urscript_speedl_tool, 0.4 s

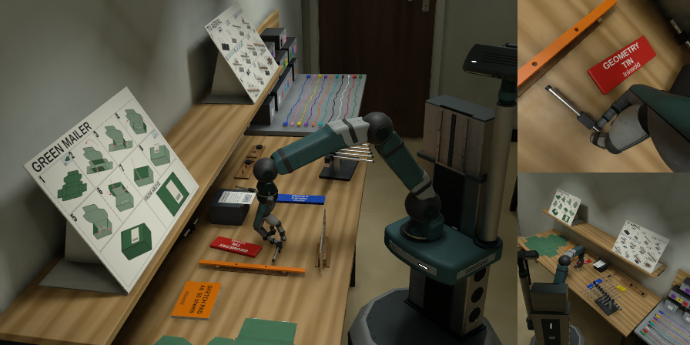R -2 1004 1509, 58 80 -15, -77 60 20, 4, tips 15 33 124, 16 60 125, 7 44 75. Base. Camera 1025, -3 45 89, 100 7 0

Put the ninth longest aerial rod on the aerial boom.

speedl(in_tool([0.001, -0.001, 0.001, 0.00, 0.00, 0.00]), a=5)
rq_move(255)
set_thumb([0.000, 0.011, 0.000])
set_index([0.001, -0.009, 0.000])
set_middle([0.000, 0.000, 0.000])
set_base([0.000, 0.000, 0.000])
